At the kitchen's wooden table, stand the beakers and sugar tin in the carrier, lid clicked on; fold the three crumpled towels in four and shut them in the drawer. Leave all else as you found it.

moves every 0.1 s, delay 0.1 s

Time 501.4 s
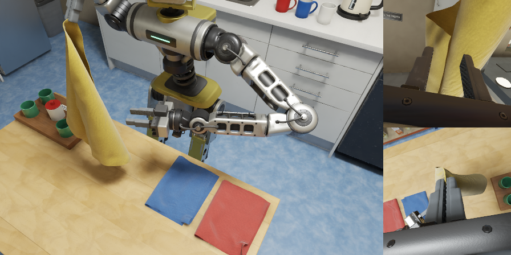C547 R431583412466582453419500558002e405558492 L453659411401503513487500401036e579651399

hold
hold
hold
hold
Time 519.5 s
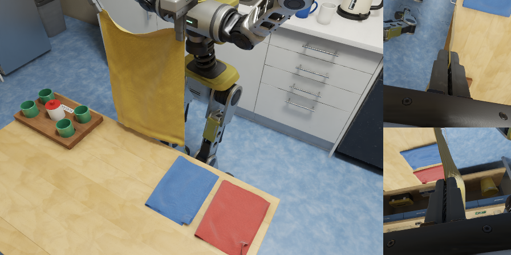C547 R433605477543586474550500586002e404580559 L495608440500600500449500414002e564569430

R498501497
L498501497
hold
hold
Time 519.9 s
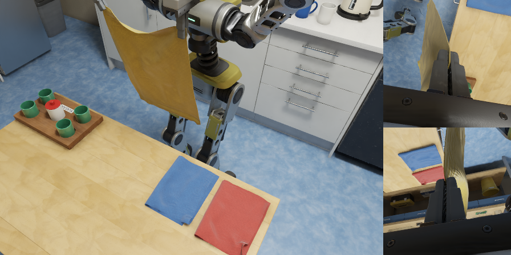C547 R433606477543586475551500586002e405580560 L495609440500600500449500414002e565569431

hold
hold
hold
hold
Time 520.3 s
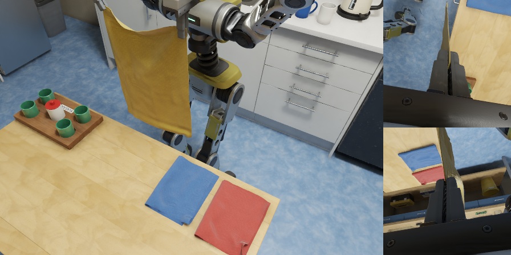C547 R433606477543586474551500586002e405580560 L495609441500600500449500414002e565569430

hold
hold
hold
hold
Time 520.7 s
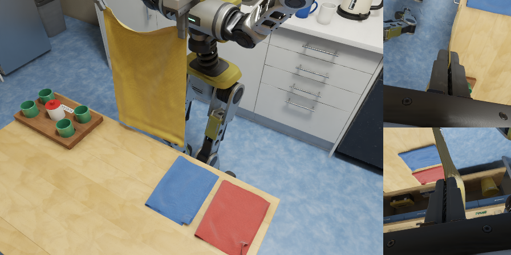C547 R433606477543586474551500586002e405580560 L495609441500600500449500414002e565569430

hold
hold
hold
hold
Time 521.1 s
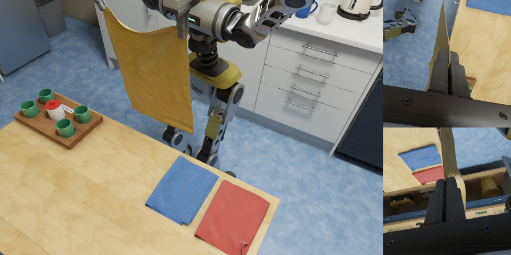C547 R433606477543586474551500586002e405580560 L495609441500600500449500414002e565569430

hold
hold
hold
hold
